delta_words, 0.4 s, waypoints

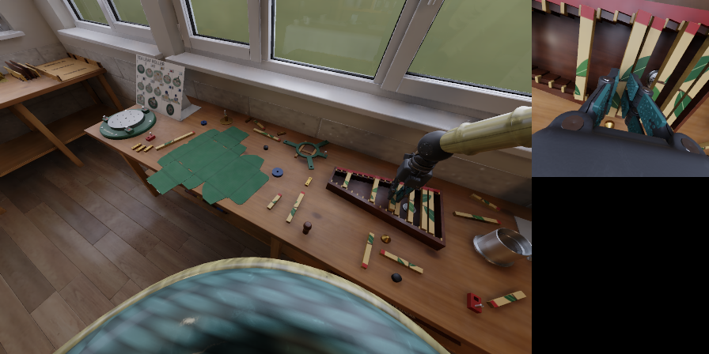R 492 588 422, 0 100 -1, 87 -1 -48, 16. Base. Head 15 49. Camera 1393, 0 76 65, 100 0 0

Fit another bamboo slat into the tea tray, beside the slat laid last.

R down 8 near 1 close 6 B500500500
